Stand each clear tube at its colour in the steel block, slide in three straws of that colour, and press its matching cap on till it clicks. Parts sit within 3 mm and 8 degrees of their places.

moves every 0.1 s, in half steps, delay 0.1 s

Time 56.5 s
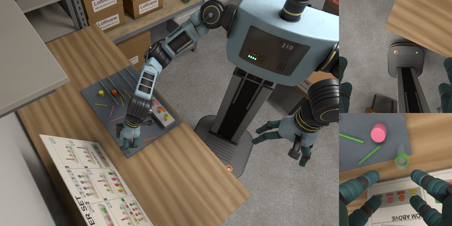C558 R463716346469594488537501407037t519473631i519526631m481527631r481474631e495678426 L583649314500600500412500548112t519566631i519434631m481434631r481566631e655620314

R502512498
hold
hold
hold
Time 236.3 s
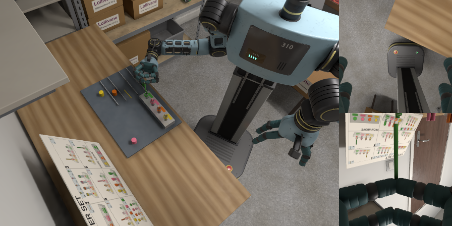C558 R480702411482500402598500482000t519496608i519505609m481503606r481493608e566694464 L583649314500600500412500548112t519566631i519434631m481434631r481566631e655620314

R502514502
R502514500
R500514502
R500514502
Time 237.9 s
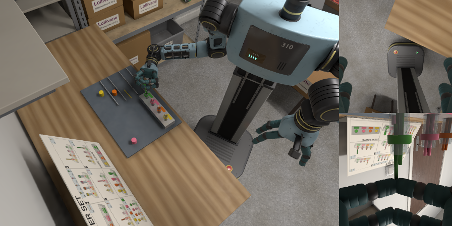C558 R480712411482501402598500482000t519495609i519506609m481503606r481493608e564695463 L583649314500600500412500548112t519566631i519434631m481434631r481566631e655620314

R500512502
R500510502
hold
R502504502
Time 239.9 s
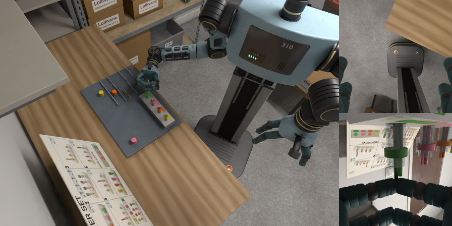C558 R481714411482501402598500482000t519495609i519506609m481503606r481493608e565695463 L583649314500600500412500548112t519566631i519434631m481434631r481566631e655620314

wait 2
R500500502
R500500504
hold
R500498506
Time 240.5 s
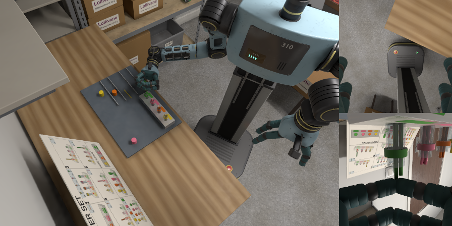C558 R481715411482501402598500482000t519495609i519506609m481503606r481493608e564695463 L583649314500600500412500548112t519566631i519434631m481434631r481566631e655620314

Ri500484481
hold
hold
Rt500508495i500485485m500489492r500513489
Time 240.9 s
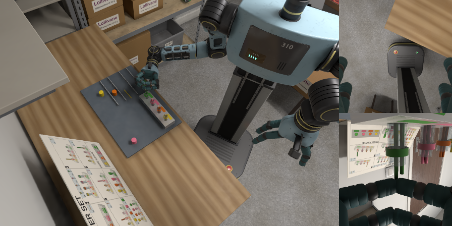C558 R481714412482501402598500482000t519495609i519506609m481503606r481493608e564695463 L583649314500600500412500548112t519566631i519434631m481434631r481566631e655620314

Rt500503498i500493494m500495497r500506496
Rt500499500i500501500m500501500r500499500
Rt500497500i500503500m500503500r500497500
Rt500495500i500505500m500505500r500496499
Rt500490500i500510500m500509501r500493499
Ri500508500m500509502
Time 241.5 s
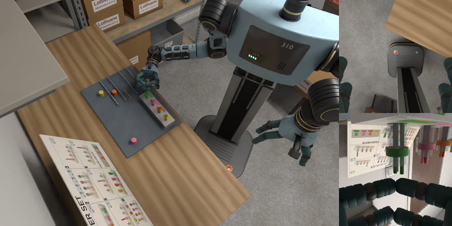C558 R481714412482501402598500482001t519492609i519509609m481506607r481490609e564695463 L583649314500600500412500548112t519566631i519434631m481434631r481566631e655620314

Rr500496500
Rm500504501
hold
Rm500502501
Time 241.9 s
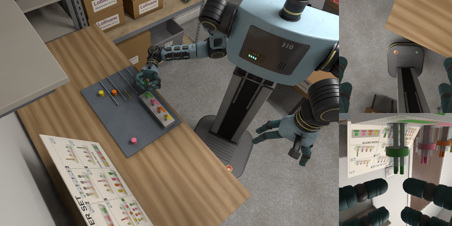C558 R481714412482501402598500482014t519485609i519515609m481514608r481485609e564695463 L583649314500600500412500548112t519566631i519434631m481434631r481566631e655620314

R502496502
R502492502
R500488502
hold
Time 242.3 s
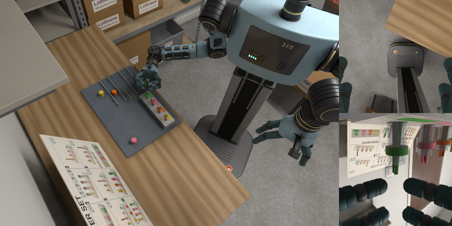C558 R481714412482501402598500482015t519485609i519516609m481516609r481485609e565695463 L583649314500600500412500548112t519566631i519434631m481434631r481566631e655620314

R500492502
hold
hold
hold
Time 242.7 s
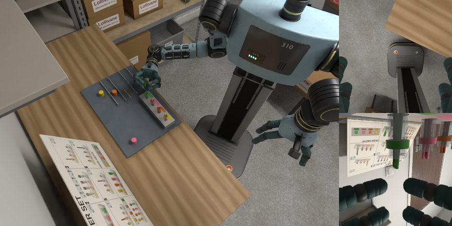C558 R480713412482501402598500482015t519485609i519516609m481516609r481485609e565695463 L583649314500600500412500548112t519566631i519434631m481434631r481566631e655620314

R502490500498500502500t500496501i500504500m500504500r500496501
R502482500500500506500t500487504i500513503m500513503r500487504
R504472502504500522500t500479510i500520510m500520510r500478511
R504466502509500544500i500518510m500518510r500481510
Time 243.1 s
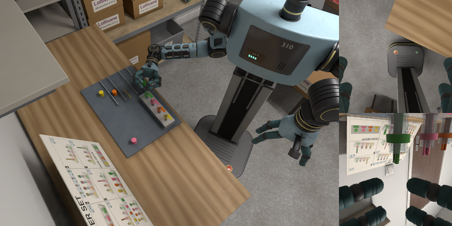C558 R481710412482501402598504482035t519474613i519525612m481525612r481476613e565695463 L583649314500600500412500548112t519566631i519434631m481434631r481566631e655620314

R504466504511500566500t500488507i500513508m500513508e508504484
R502470504513500582500r500494503
R498476506515500590500i500503501m500503501
R494482506517500594500
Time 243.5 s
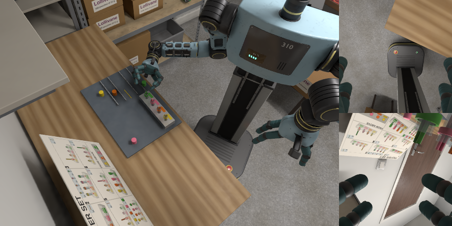C558 R481705412482501402588545484059t519462620i519537620m481537620r481463620e566695461 L583649314500600500412500548112t519566631i519434631m481434631r481566631e655620314

R490490506521498594500
R488496508525494594500
R484500508535488588500e474506504
R482504510545484581500
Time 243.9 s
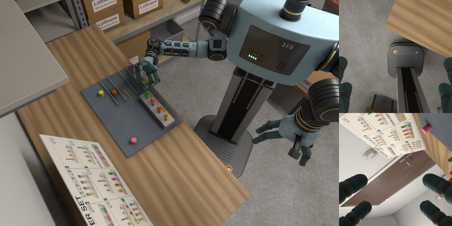C558 R479704413484506401552585496060t519462620i519538620m481538620r481463620e563696460 L583649314500600500412500548112t519566631i519434631m481434631r481566631e655620314

R482506510553478575500
R480510512557472571500
R478510516561464567500
R476512518563460561500
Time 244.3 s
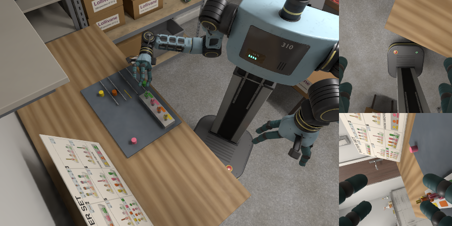C558 R475707415491531405510595530060t519462620i519538620m481538620r481463620e556695467 L583649314500600500412500548112t519566631i519434631m481434631r481566631e655620314

R476514520565454553500
R474516520567450547500e417468555
R472516522568446539500e403460553
R470516522572444531500e393452549
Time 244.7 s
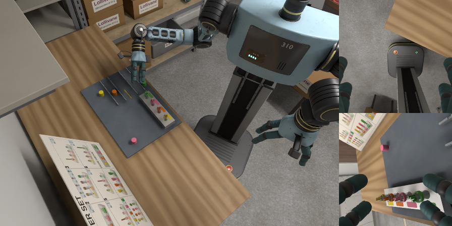C558 R471710418502564423471574560060t519462620i519538620m481538620r481463620e543690477 L583649314500600500412500548112t519566631i519434631m481434631r481566631e655620314

R470518522576446517500
R470520520582452505500
R470524518586462495500e350404524
R470530514590470489500e342384506
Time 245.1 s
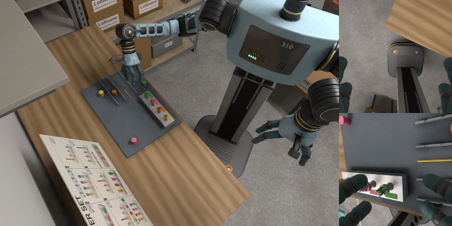C558 R466715422516591461447541575060t519462620i519538620m481538620r481463620e521679483 L583649314500600500412500548112t519566631i519434631m481434631r481566631e655620314

R474542512588476487500e344376480
R476550510582480487500
R482556510566486491500
R486554510546492495500
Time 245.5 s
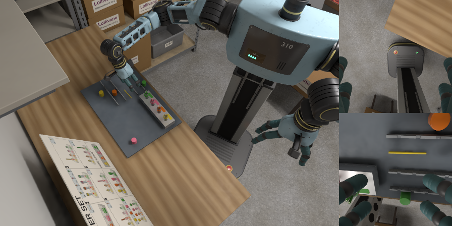C558 R462724424526596510439509579060t519462620i519538620m481538620r481463620e497661477 L583649314500600500412500548112t519566631i519434631m481434631r481566631e655620314

R492546510526496500500
R496536508
R500522504
hold
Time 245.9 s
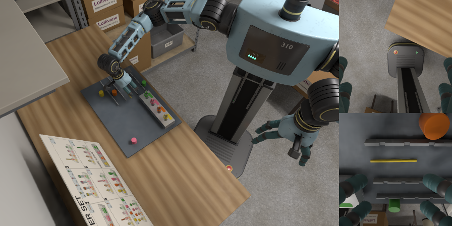C558 R461730426527594522438500578060t519462620i519538620m481538620r481463620e492658472 L583649315500600500412500548112t519566631i519434631m481434631r481566631e655620314

hold
hold
hold
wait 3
R504498500
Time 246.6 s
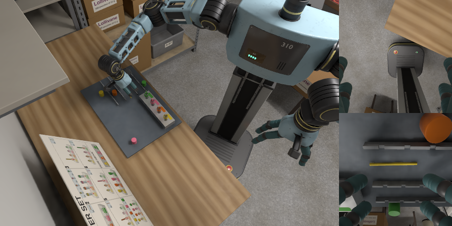C558 R461731426526594521438500578060t519462620i519538620m481538620r481463620e492658472 L583649314500600500412500548112t519566631i519434631m481434631r481566631e655620314

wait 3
R504510502500498498500
R506522502
R506530502
R504530502
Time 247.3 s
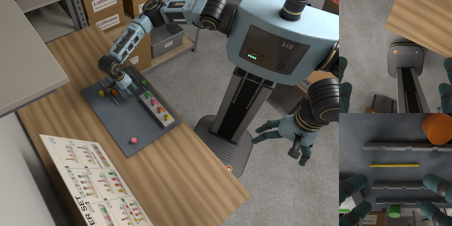C558 R461733426527594521437500578060t519462620i519538620m481538620r481463620e492659471 L583649314500600500412500548112t519566631i519434631m481434631r481566631e655620314

R502522500
R502514500
hold
hold
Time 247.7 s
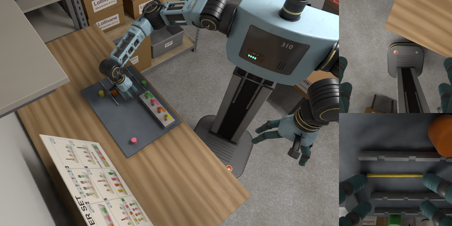C558 R461737426527594521437500578060t519462620i519538620m481538620r481463620e492660470 L583649314500600500412500548112t519566631i519434631m481434631r481566631e655620314

R502504502
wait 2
R502506502t500508494i500491494m500492494r500507494
hold
R504508502t500508494m500492494r500507494
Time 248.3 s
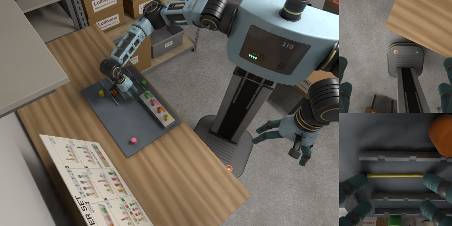C558 R461737426527594521437500578053t519466617i519535618m481534618r481465618e492661470 L583649314500600500412500548112t519566631i519434631m481434631r481566631e655620314

Rt500505496i500502501m500495495r500505495
Rt500502500i500497500m500498500r500502500
R504504504t500504499i500493498m500496500r500504500
Rt500505499i500490497m500494500r500506500
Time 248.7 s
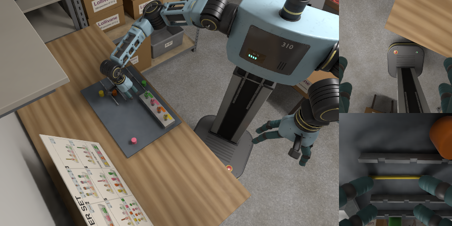C558 R461738426526594521437500578046t519470614i519532616m481528613r481471613e492661470 L583649314500600500412500548112t519566631i519434631m481434631r481566631e655620314

hold
Rt500507497i500489496m500495498r500505498
hold
hold
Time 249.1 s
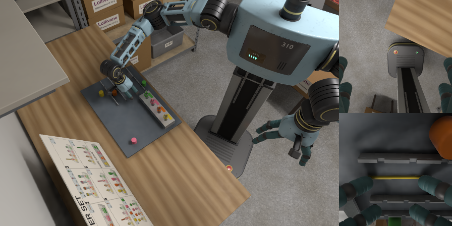C558 R461738426526594521437500578046t519469615i519532615m481522612r481478612e492661470 L583649314500600500412500548112t519566631i519434631m481434631r481566631e655620314

R504492502
R502480502t500505498i500492497m500503501r500498501
R504468496500502500500t500504499i500494498m500505502r500496502
R508462484500508504500t500503499i500495498r500495502
R521466444498532516500i500494498r500497501
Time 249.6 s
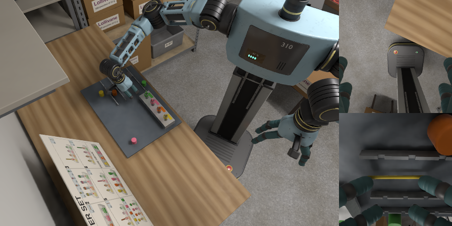C558 R461735425526594521438500578046t519469615i519532615m481524613r481476613e492659471 L582649314500600500412500548112t519566631i519434631m481434631r481566631e655620314

R533474402496556528500t500506497i500490496m500498499r500502499
R542486365492578538500t500507497i500489496m500496498r500504498e504542470
R546496347488588540500e507562454
R544508347484590538500e513574442
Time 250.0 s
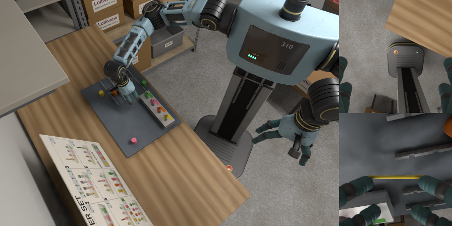C558 R466731409516598513466493594046t519469614i519532615m481524612r481476612e493664467 L583649314500600500412500548112t519566631i519434631m481434631r481566631e655620314

R538516362482582532500e519576438
R527524400484560522500t500506498i500490496m500500501r500499501
R517528442488534514500t500504498i500492497m500503501r500497501
R510530476494516506500t500503499i500494498m500504502r500496502
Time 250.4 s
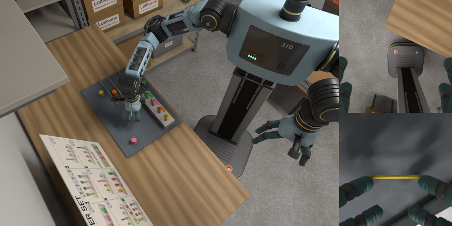C558 R471734388502600501509498600046t519469614i519532615m481522612r481477612e495674459 L583649314500600500412500548112t519566631i519434631m481434631r481566631e655620314

R504526494i500495498m500505502r500495502
Rt500505498i500492496m500501500r500499500
R502506500t500506498i500489496m500496499r500504499
Rm500495498r500505498
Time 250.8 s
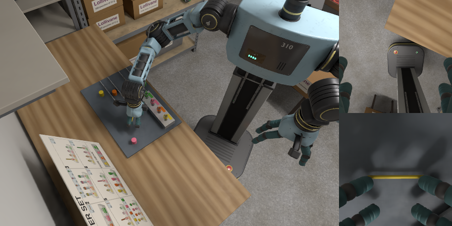C558 R471738386501600500514500599046t519469614i519532615m481526613r481474614e496676458 L583649314500600500412500548112t519566631i519434631m481434631r481566631e655620314

hold
hold
R502496502t500503499i500494498m500501500r500499500
R502494502t500500499i500500499
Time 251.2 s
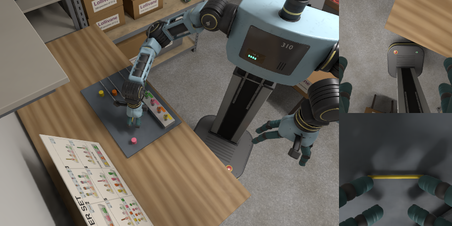C558 R471738386501600500513500599046t519469614i519532615m481522612r481478612e496676458 L583649314500600500412500548112t519566631i519434631m481434631r481566631e655620314

R502492502t500496503i500504503m500505504r500495504
R502492502t500493506i500507506m500508507r500492507
R502490500t500492507i500507507m500510510r500490510
R502490500i500504504m500510507r500490507
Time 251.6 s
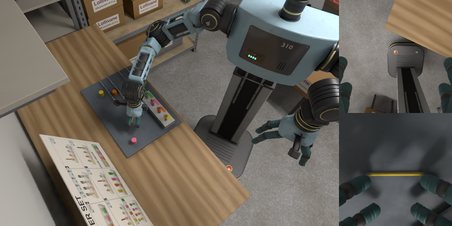C558 R471737386501600500513500599058t519463620i519537620m481529618r481471618e496675458 L583649314500600500412500548112t519566631i519434631m481434631r481566631e655620314

R502484500m500509504r500492504
R502478502r500494501
R502474502m500504500
R502474502m500503500r500497500
